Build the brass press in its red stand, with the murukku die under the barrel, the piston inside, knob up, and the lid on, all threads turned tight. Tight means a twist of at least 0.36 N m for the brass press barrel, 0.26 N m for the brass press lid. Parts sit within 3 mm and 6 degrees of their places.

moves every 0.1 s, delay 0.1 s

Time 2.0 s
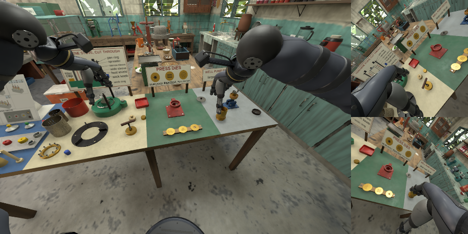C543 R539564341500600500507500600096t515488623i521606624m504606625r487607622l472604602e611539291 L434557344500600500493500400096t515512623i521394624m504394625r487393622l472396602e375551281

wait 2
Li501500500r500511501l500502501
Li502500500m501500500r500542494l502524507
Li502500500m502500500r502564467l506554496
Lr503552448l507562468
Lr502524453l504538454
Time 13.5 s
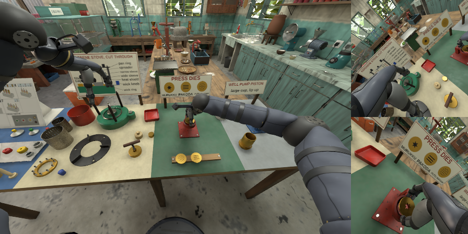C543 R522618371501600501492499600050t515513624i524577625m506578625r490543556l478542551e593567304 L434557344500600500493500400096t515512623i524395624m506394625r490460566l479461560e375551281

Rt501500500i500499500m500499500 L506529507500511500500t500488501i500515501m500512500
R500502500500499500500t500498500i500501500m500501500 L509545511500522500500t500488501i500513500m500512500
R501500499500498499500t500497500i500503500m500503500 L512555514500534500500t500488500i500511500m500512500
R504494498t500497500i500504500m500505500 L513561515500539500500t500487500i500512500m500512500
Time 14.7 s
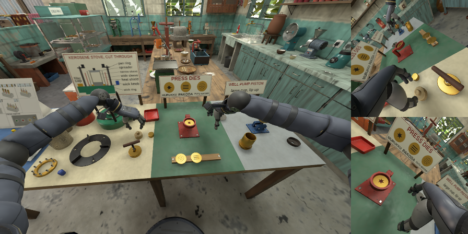C543 R554609359501600501491499600082t515498625i524595625m506595625r490540564l479539558e618562286 L447623359500600499402500482038t516479624i523427625m506425624r490460565l479461559e384576289

R556496479499501501500e530495456 L500504500r500500501l500500501
R557499480r500500501e526495455
R556502481
R554507481
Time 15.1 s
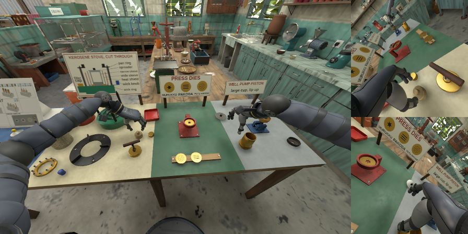C543 R579608351500600501492499600082t515498625i524595625m506595625r490540566l479539559e632559267 L447624360500600500401500486046t515483624i524423625m506423625r490460566l478461560e385577291

R549512482499501500500
R534516488
R518517494
R507511498
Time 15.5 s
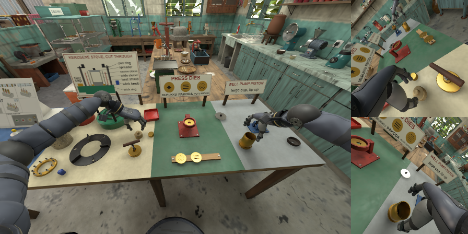C543 R597613344500600500492500600082t515498625i524595625m506595625r490540566l479539559e638559250 L447624360500600500401500485046t515484624i524422625m506423625r490460566l478461560e385577291

hold
R500500500
L500500499
hold
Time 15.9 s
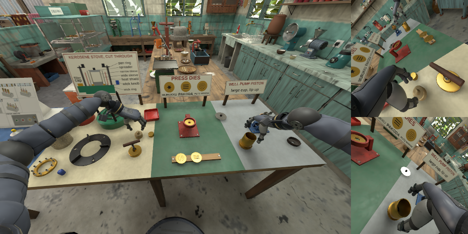C543 R598615344500600500492500600082t515498625i524595625m506595625r490540566l479539559e638560249 L447624360500600500401500485046t515484624i524422625m506423625r490460566l478461560e385577291

hold
R500507500t500504500i500496500m500496500 L499506500t500495500i500504500m500504500
R500514501t500511500i500488500m500488500 L498512500t500487500i500512500m500512500
R500519501t500511500 L499515501
R500520500t500511500i500489500m500488500 L499515501t500489500i500512500m500512500
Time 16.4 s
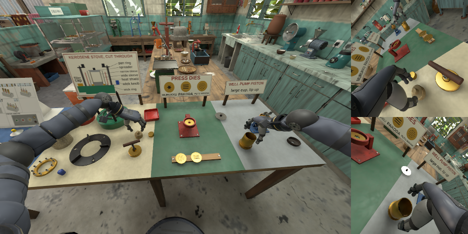C543 R598618344500600500492500600073t515502625i524590626m506591626r490540566l479539559e638561249 L447627360500600500401500485037t515479624i524427625m506427625r490460566l478461560e385578290

R500517500t500510500i500490500m500489500 L499512500t500490500i500510500m500510500
R500514500t500510500i500495500m500495500 L500507500t500496499i500503499m500502499
R500509500t500503500i500495500m500501500 L500503500t499500500i500503500m500502500
R501507499t501507499i499497499m500496498r500500499l500500499 Lt500495498i499503499m500503499
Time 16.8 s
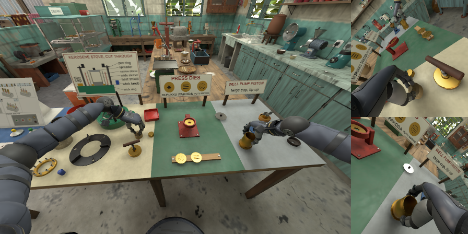C543 R598625345500600500492500600051t515513625i524578626m506579626r490540566l479539559e638562250 L447632360500600500401500485013t515467624i524440625m506439625r490460566l478461560e386580290

Rt501516498i499492499m500490498r500500497l500500497 Lt501485495i499508498m500509497r500500497l501500498
Rt502525495i498488498m500486496l501500497 Lt502479492i498510496m500511495
Rm500487497r500500497 Lt501484495i499507498m500509497r500500497l501500497
Rt502526495i498486498m500485497r500500497l501501498 L500500500m500508497r500500497l501500497
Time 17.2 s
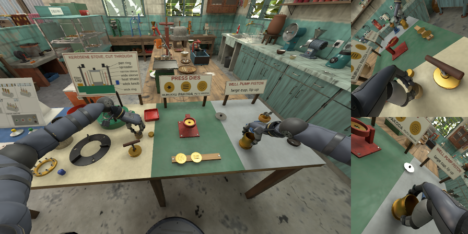C543 R598627345500600500492500600049t515514624i524577625m506578625r490540563l479539557e638563250 L447632360500600500401500485010t515466623i524442625m506440625r490460564l479461558e386581290

Rl501500498 Lt501486495r500500497
Rr500500497l500500498 Lr500500497l500500498
Rr500501497l500500498 Lm499509496r500500497l500500498
hold
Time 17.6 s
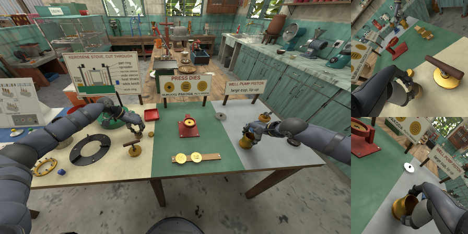C543 R598627345500600500492500600048t515514624i524577625m506577625r490540561l479540555e638563250 L447632360500600500401500485009t515466623i524442625m507440625r490460561l479461555e386581290

R500501499r500501497l500501498 L500498500500499500500r500499497l500499498
R498493500 L500489500500496500500
R492482502500498500500 L501477501500491500500
R477472508501493500500m500486496r500501499l500501499e497492513 L502464502500479500500r500499499l500499499
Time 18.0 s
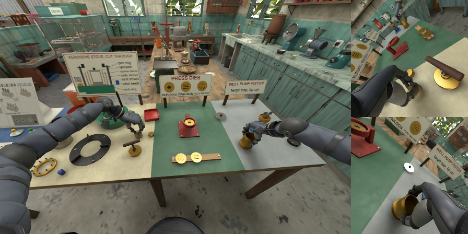C543 R598626344500600500492500600048t515514624i524577625m506577626r490541557l479541552e638563250 L446630360500600500402500483009t515465623i524442625m506440625r490459558l478460553e385580289

R462469513500489500500 L502456503500468500500
R451468516500486500500 L503453505500462500500t501485495i498507497r500499499l500499499
R447470518500485500500t501527494r499501499 L506453507500460500500t501482494i498508497m500510495r499499499l500499499
R446472519500484500500 L507453509500461500500t501480492i498509496m500512494
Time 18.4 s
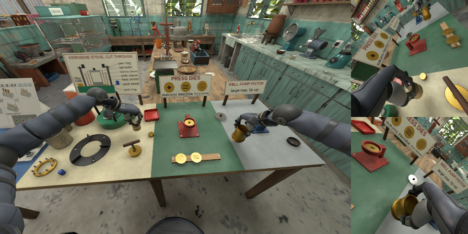C543 R583614349500600500477500597048t515514625i524577625m505577626r490542556l478542551e635561260 L448613362500600500418500443009t515465623i524442625m506440625r490459557l478459552e380572286

R445474519500483501500 L507455509500463499500t502479492i498510496r500499499e507482513
R444475519501483501500 L506463507500472499500e509485514
R444476518501484500500 L504473505500483500500e508488512
R443477519501484500500 L502486503500492500500t501482493i499507497m499510495
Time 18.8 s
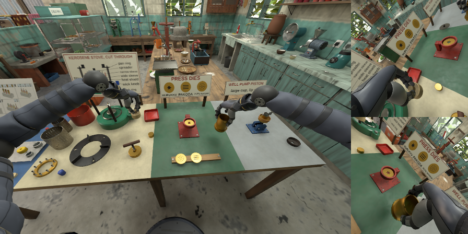C543 R559604358500600500453500588048t515514624i524577625m505577626r490542556l478542551e625559278 L450594365500600500457500410009t515465623i523443624m506440625r490458556l478458551e382566290

R443480519500483500500e463492539 Lt500486495i499505498m500509496
R443485519500484500500t501525495i499487498m501487496r500501500e461494536
R447491517501486500500e460498532 L500500499i499506498m500509496
R461502512501491501500e470502521
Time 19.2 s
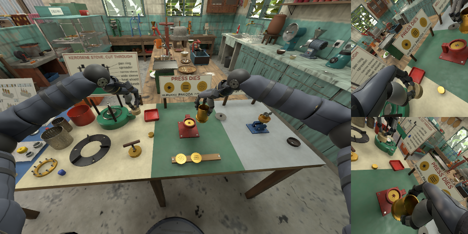C543 R534596366500600500433500574048t515514624i524577625m506577626r490543556l478542551e609556295 L451591366500600500464500407009t515465623i523442624m506440625r490457556l478458551e383564292

R478509507501496501500
R492509502t501524496i498488498
R499502500500500500500
Rt501523496m500488497
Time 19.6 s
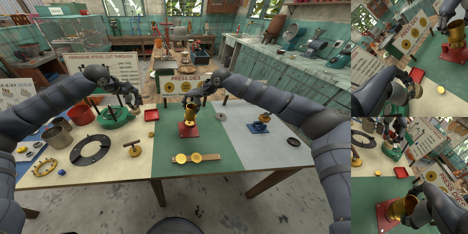C543 R522598370500600500426499568048t515514624i525577626m506577626r490543556l478542551e600558301 L451591366500600500464500407009t515465623i524442625m506440625r490457556l478458551e383564292

Ri498489498
Rt502525495
hold
hold
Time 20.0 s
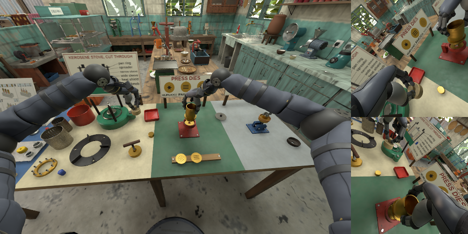C543 R522598370500600500426500568048t515514624i524577626m506577626r490543556l478542551e599558302 L451591366500600500464500407009t515465623i524442625m506440625r490457556l478458551e383564292

Rt502526495i498488498m500487496
R500499499
R500503500
R500507500
R499509500501500499500
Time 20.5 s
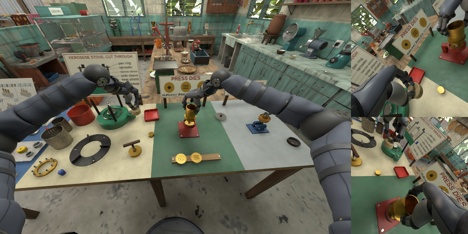C543 R522600370500600500426500568048t515514624i524577626m506577625r490543556l478542551e599558302 L451591366500600500464500407009t515465623i524442625m506440625r490457556l478458551e383564292

R499509499
R499508499
R500506499
R501505500
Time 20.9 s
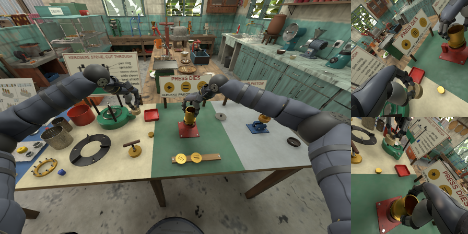C543 R522604370501600501426500568048t515514624i524577626m506577625r490543556l478542551e599560302 L451591366500600500464500407009t515465623i524442625m506440625r490457556l478458551e383564292

R501503500500501500500
R500501500500508500500
R500500500500517500500
R501500500500528500500
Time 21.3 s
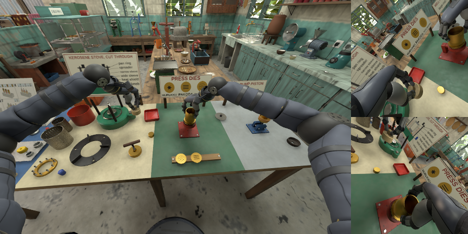C543 R522606371501600501432500574048t515514625i524576626m506577625r490543556l478542551e599561302 L451591366500600500464500407009t515465623i524442625m506440625r490457556l478458551e383564292

R501500500500537500500e494489504
R501500500500542500500
R501500500499544500500t502527495i498487498
R501500500499544500500
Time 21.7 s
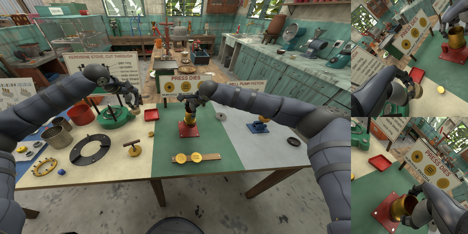C543 R522605371501600500482500598048t515514624i524577626m506577625r490543556l478542551e597557303 L451590366500600500464500407009t515465623i524442625m506440625r490457556l478458551e384564292

R501499499500542500500
R501497499500534500500m499487497e473496511
R500494499500525500500
R500494499500515500500
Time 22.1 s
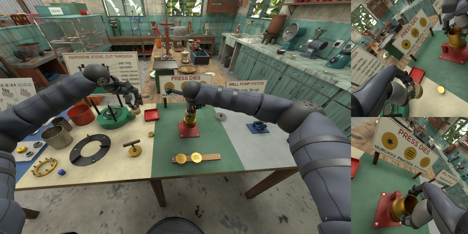C543 R522606370500600500538500593048t515514625i524577626m506578626r490543556l478542551e586557308 L451591366500600500464500407009t515465623i524442625m506440625r490457556l478458551e384564292

Rt502525495
R501494499
Rt502523496i498488498m500488497
R501496499t501519497i499491498m500490497
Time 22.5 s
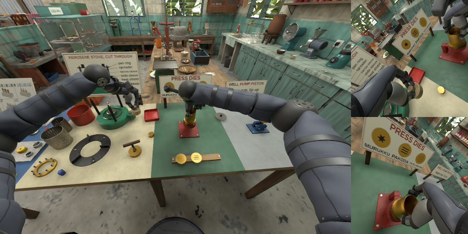C543 R522605370500600499546500589048t516514625i524577626m505577626r490543556l478542551e582556309 L451591366500600500464500407009t515465623i524442625m506440625r490457556l478458551e383564292

R501497502t500507499i500496499m500496499
R502498505t499500500i500501500m500501500 Li499505498m500510495
R500497510501499501500t500499500i500503500m500503500 Lt499487495
R497496513500498501500t501500500i500505500m500505500
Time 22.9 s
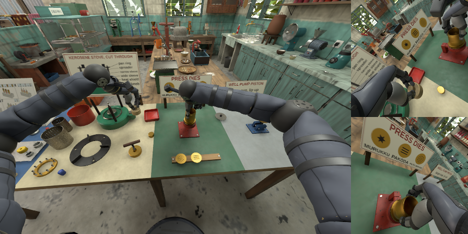C543 R522605372500600500545500589053t515508625i524576625m505577626r490543556l478542551e582557310 L451591366500600500464500407009t515465623i524442624m506440625r490457556l478458551e383564292

R495495517500496500500t501502500i500506500m500506500
R494494521500495500500i500506500m500506500r500500503l500499503
R498496521500495500500t500509500m501504500r500498506e491495502
R505498519500495500500t498513500r500499504l501497504
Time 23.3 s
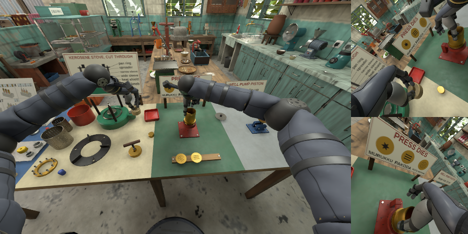C543 R519603379500600500540500592069t518499624i524583625m506584626r490543558l478541553e578556311 L451591366500600500464500407009t515466623i524443624m507440625r490457556l478458551e384564292

R513500515500494500500t496514500i499500500m501500500r500498505l501498503
R519501510500494500500t493514500r500499504l500500502
R522502503499494500500t490510500r500498503l500500502
R524503496499494500500t488504500r500500502 L503499499
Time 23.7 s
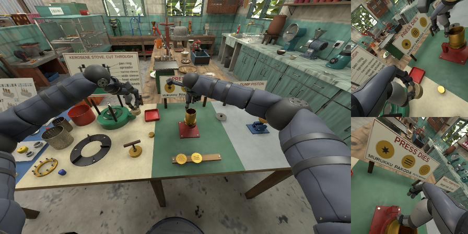C543 R524603385500600501533499594053t525516624i524584625m507585626r490541564l478539556e579555310 L451591366500600500464500407009t515466623i524443624m507440625r490457556l478458551e384564292

R519504487499493500500t485496500r500500502l501499502
R512504482499493500500t487490500l501500502
R502504480499493500500t491486500 L499499499t501486496i499504499
R494504480500494500500t497485500
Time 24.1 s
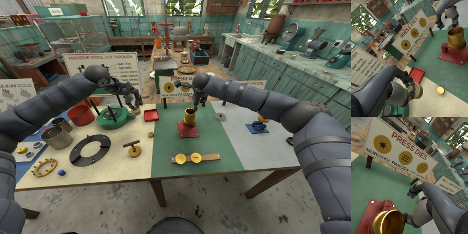C543 R530603381500600500525500597050t509520624i523584625m507585626r490540566l479539559e587556307 L451591366500600500464500407009t515466623i524443624m507440625r490457556l478458551e383564292

R488503483500494500500t502487500
R483502487499494501500t504488500e499498501
R478501493499494501500t508492500e491498504
R475501499500494500500t511496501e486498505
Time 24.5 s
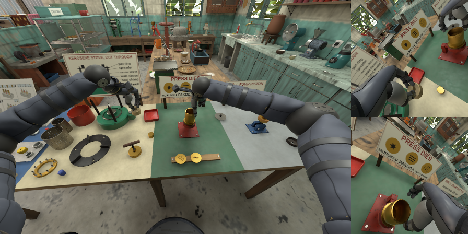C543 R525604375500600500516500599065t503504623i523584625m507585626r490540566l479539559e590556306 L451591366500600500464500407009t515466624i524442625m507440625r490457556l478458551e383564292

R477501506500495500500t513501501e484500506
R481501513500495500500t515505502
R489502518500495500500t511510501
R497502520500495500500t505511500
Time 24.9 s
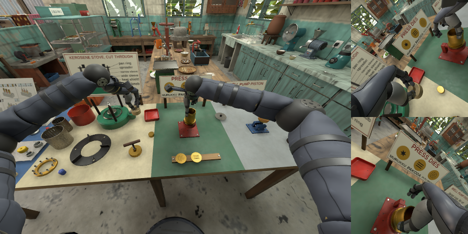C543 R517603378500600500508500600070t518499624i523584625m507585626r490540566l479539559e585555309 L451590366500600500464500407009t515466624i524442625m507440625r490457556l478458551e384564293

R504502518500495500500t501512500
R511502515500494500500t497511500
R517502510500494500500t495510500
R522502505500495500500t490506501 L502500500
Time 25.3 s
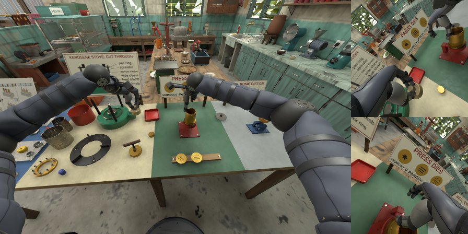C543 R518603385500600500500500600058t528511624i523584625m507585626r490540566l479539559e582556309 L451591366500600500464500407009t515466624i524442625m507440625r490457556l478458551e384564292

R524503498500494500500t487500501
R521504490500494500500t485493501
R514505483499494500500t486486501
R505505479499493500500t489480501
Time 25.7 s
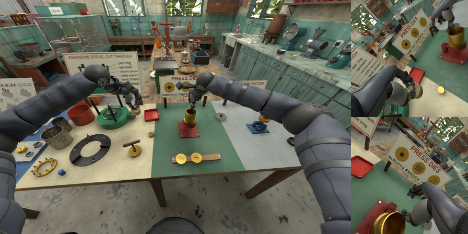C543 R526602384500600501493499600044t516526623i523584625m507585626r490540566l479539559e589557306 L451591366500600500464500407009t515466624i524442625m507440625r490457556l478458551e383564292

R495504479499493500500t495479500e513498494 L498499499
R488503481500494500500t500482500
R482502485500494500500t505488500
R477502490500494500500t509493500
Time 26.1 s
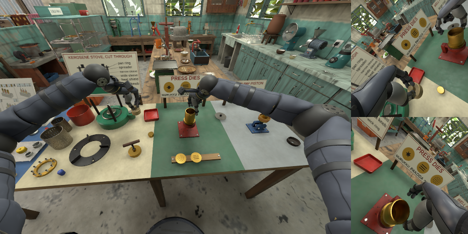C543 R524603376500600501483499599065t504504623i523584625m507585626r490540566l479539559e595556304 L451590366500600500464500407009t515466624i524442625m507440625r490457556l478458551e383564292

R476501497500494500500t510499501
R478501503499495500500t511504501
R482501511499495500500t509509501
R487501516500495501500t506512500
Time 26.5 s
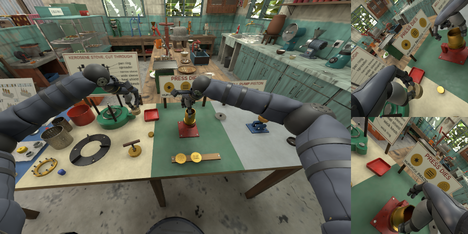C543 R515603376500600500475500597073t515496624i523584625m507585626r490540566l479539559e590557307 L451590366500600500464500407009t515466624i524442625m507440625r490457556l478458551e383564293

R496501519500495501500t501513500
R504502519500494500500t497512500
R512502516501494500500t494510500
R518502512500494500500t490508500
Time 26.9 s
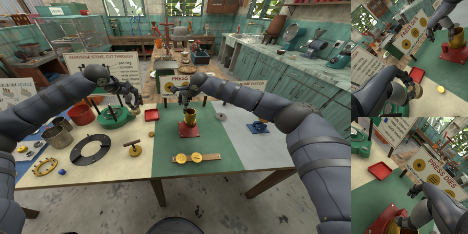C543 R513603382500600500467500595060t526509624i523584625m507585626r490540566l479539559e585558309 L451590366500600500464500407009t515466624i524442625m507440625r490457556l478458551e384564292

R523503506500494500500t487502500 L503500501
R525504499500494500500t488495501
R522505491500494499500t486488501 L503499499
R516506483499494499500t490482501e520501491
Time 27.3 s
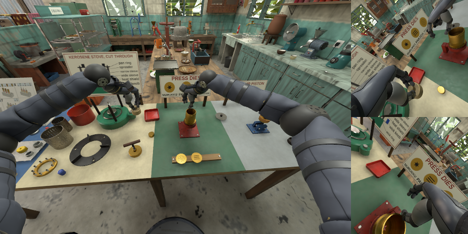C543 R521602384500600501460499592044t516525623i523584625m507585626r490540566l479539559e589559307 L451591366500600500464500407009t515466624i524442625m507440625r490457556l478458551e384564292

R506505478499494500500t495480501e519499491
R497504477500494500500t500482500 L498499499
R489502480500494500500t504488500
R484500484500494500500t506494500
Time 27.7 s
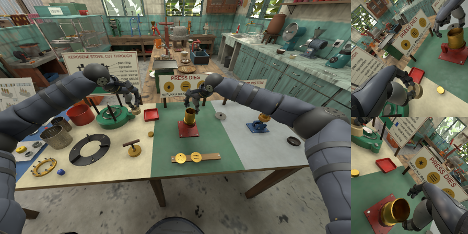C543 R523603376500600500452500588065t506504623i523584625m507585626r490540566l479539559e596558304 L451590366500600500464500407009t515466624i524442625m507440625r490457556l478458551e383564292

R480501489500495500500t507499501
R477500495500495501500t508503501
R477500503499495501500t507506501
R480500511500495500500t506509501
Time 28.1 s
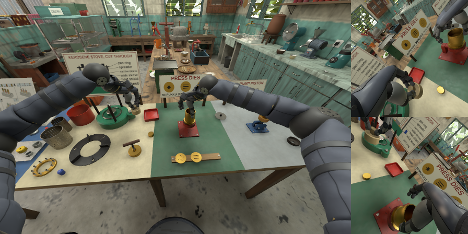C543 R514603372500600500445500584072t513498624i523584625m507585626r490540566l479539559e594559305 L451590366500600500464500407009t515466624i524442625m507440625r490457556l478458551e383563293

R487500517500494500500t503511501 Lt502485495i499504499m499510495
R495501520500494500500t499513500
R505501521500495500500t496513500
R513501520501495500500t493510500
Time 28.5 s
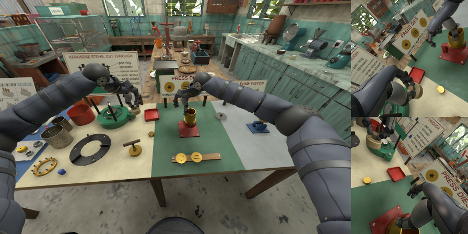C543 R509603379500600499438500578060t526509624i523584625m507585626r490540566l479539559e585560309 L451590366500600500464500407009t516466624i524442625m506440625r490457556l478458551e384564293

R520501516501495500500t488506500
R525503509500494500500t486499500 L503500501
R527504501500494500500t486493500e516500494 Lt500486495
R527505493500494499500t484486501e520501492
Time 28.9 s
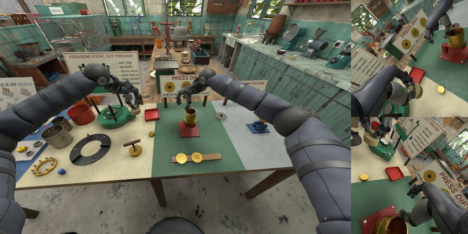C543 R515602383499600500432499574043t521526623i523584625m507585626r490540566l479539559e586561308 L451590366500600500464500407009t516466624i524442625m506440625r490457556l478458551e384564292

R521505485500494499500t487478501
R513506478499495500500t494473501
R508507476499497500500t499472501
R503507477t504480500 L499499498
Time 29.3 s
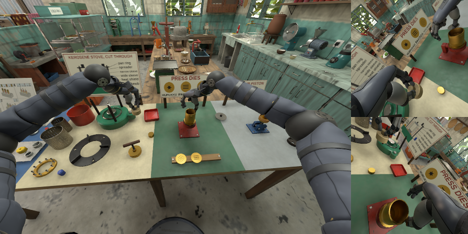C543 R521604377500600500427500568059t503510623i523584625m507585626r490540566l479539559e593562304 L451591366500600500464500407009t516465624i524442625m506440625r490457556l478458551e383564292

R501506483t508496501
R501505489t508506501
R500503495500499500500t507510501
R500501498 L500499500t499486495
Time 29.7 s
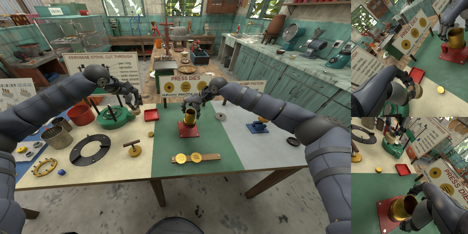C543 R522607370500600500426500568064t513505624i523584625m507585626r490540566l479539559e599564301 L451591366500600500464500407009t516465624i524442625m506440625r490457556l478458551e383564292

R501500499500500500500t502504500 L500499500
hold
Rt501503500i500497500m500496500
R500500501500501500500t500511500i500489500m500488500
